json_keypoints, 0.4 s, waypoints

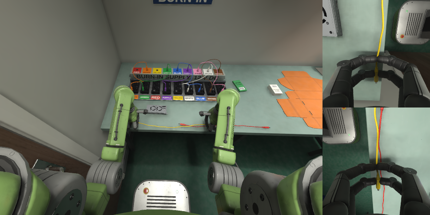R 452 -270 38, 0 1 -100, 100 -1 0, 0, tips 18 -6 130, 18 7 131, -18 14 129, -18 -6 129. L 459 166 38, 1 -1 -100, -100 0 -1, 0, tips 19 7 130, 18 -5 130, -18 -9 129, -18 10 129. Base. Camera 105 1 715, 57 1 -82, 2 -100 0
{"right": {"points": [451.7, -271.3, 158.4, 442.2, -270.1, 38.3, 462.2, -270.3, 38.4], "thumb": [17.8, -5.7, 130.1], "index": [18.4, 7.5, 130.7], "middle": [-18.4, 13.8, 128.8], "ring": [-18.4, -6.2, 129.1]}, "left": {"points": [457.9, 167.6, 158.4, 448.7, 166.5, 38.4, 468.7, 166.4, 38.5], "thumb": [18.7, 7.3, 129.9], "index": [18.4, -5.3, 130.1], "middle": [-18.4, -9.2, 128.9], "ring": [-18.4, 10.5, 128.9]}, "base": [0.0, 0.0, 0.000]}

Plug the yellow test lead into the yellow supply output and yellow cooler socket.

{"right": {"points": [480.7, -290.6, 277.7, 494.7, -257.6, 162.7, 513.4, -264.4, 164.8], "thumb": [18.1, 12.7, 114.8], "index": [18.4, -21.9, 106.1], "middle": [-18.4, -11.4, 110.4], "ring": [-18.4, 18.9, 108.0]}, "left": {"points": [485.4, 189.6, 277.4, 499.4, 155.8, 162.7, 518.2, 162.5, 164.7], "thumb": [18.6, -11.1, 115.5], "index": [18.4, 21.7, 107.0], "middle": [-18.4, 15.9, 109.8], "ring": [-18.4, -14.9, 109.4]}, "base": [0.0, 0.1, 0.000]}
